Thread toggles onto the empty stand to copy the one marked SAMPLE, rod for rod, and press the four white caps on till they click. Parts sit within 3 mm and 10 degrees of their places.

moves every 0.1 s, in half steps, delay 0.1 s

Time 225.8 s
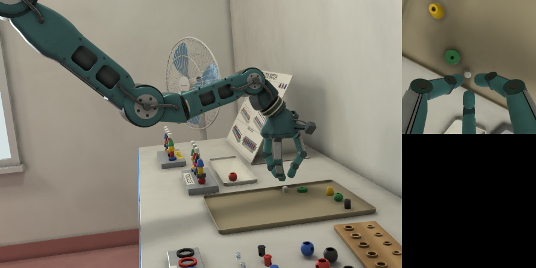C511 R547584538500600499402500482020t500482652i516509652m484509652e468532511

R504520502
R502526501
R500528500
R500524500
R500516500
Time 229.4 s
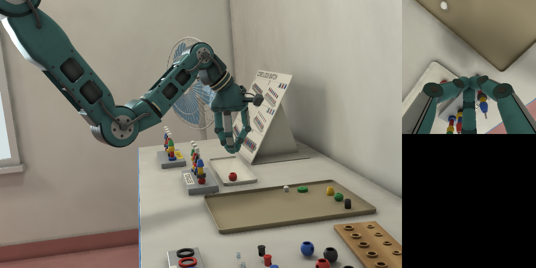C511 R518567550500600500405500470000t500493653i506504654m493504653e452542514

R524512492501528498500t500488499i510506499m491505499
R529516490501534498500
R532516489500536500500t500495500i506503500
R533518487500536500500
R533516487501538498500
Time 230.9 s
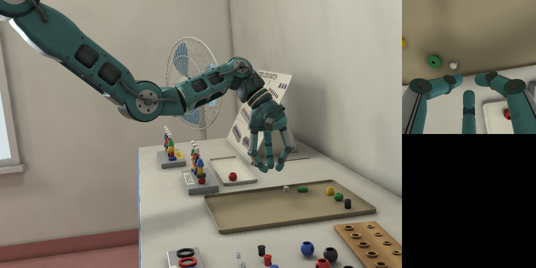C511 R541580541503600501418502557021t500481652i516509652m484509652e468529519

R528518489501530498500
R521516493502526501500
R516510495500518500500
R508504497500510500500
hold
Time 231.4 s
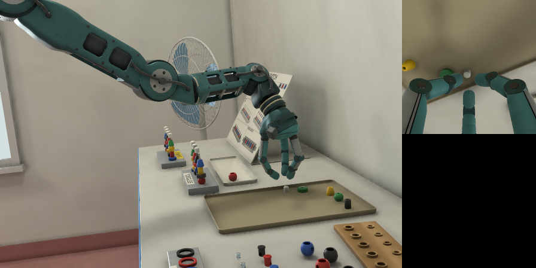C511 R548584539503600501435501576021t500481652i516509652m484509652e476519522

hold
R500516500
R502532501
R504536502
R504530502
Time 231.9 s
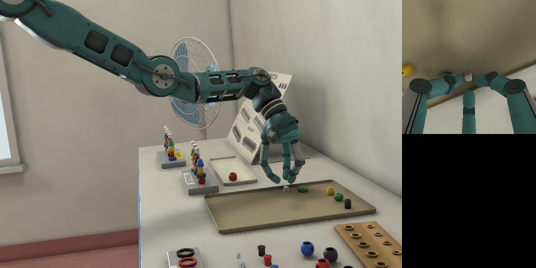C511 R548588538503600501436501577021t500481652i516509652m484509652e478517522

R500522500
R498514499
hold
hold
hold
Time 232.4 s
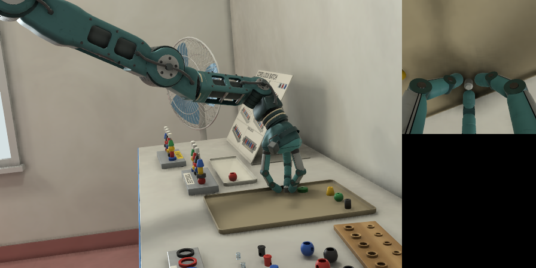C511 R548593539503600501436501577021t500481652i516509652m484509652e480512523

Rt500505500i496498500m504498500
hold
Rt500505500i496498500m504498500
Rt500505500i495497500m504498500
Rt500505500m504498500
Rt500501500i499499500m501499500
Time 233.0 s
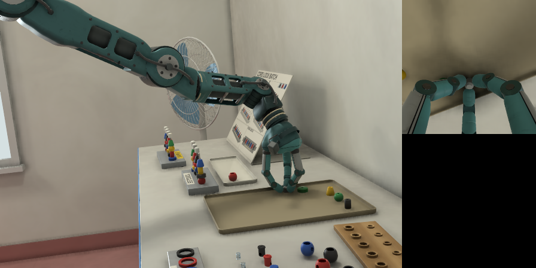C511 R548592539503600501436501577011t500487653i512507653m488507653e480512523

Rt500508495i488493493m511493493
Rt500517489i478487484m522488484
Rt500522486i472484478m528484478
hold
R502494501
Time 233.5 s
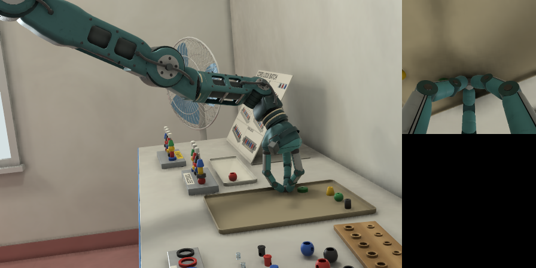C511 R548593539503600501436501577007t500489651i510506652m490506652e480513523

R502482501
R496464503
R484446505500496500500
R462438514500492500500
R435440523500488500500i478488483m522488483
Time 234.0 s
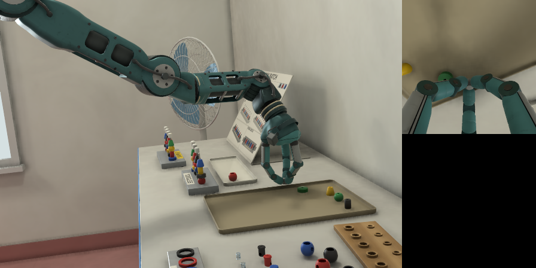C511 R547586539503600501435501576000t500493649i505503649m494503649e476519522

R416448530500486500500
R411454532500484500500t500496503i503502503m496502503
R410458533499484502500t500498503i501501503m499501503
R408458532499482502500t500499503i500500503
R407458534499480502500t500503501i497498501m502499501
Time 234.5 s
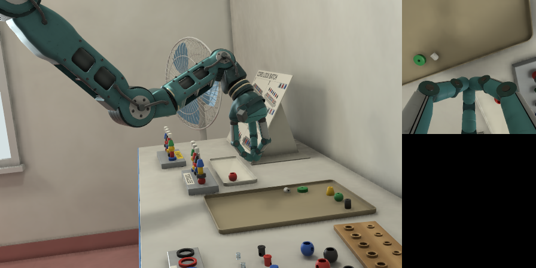C511 R528572546504600502427502568001t500491651i508504652m492504651e460534521

R404462535499480502500t500505500i496498500m504498500
R420474530499482502500t500504498i494497497m505497498
R456488516t500506497i492495495m507496496
R488498505i493496496m506497496
Rm506497497
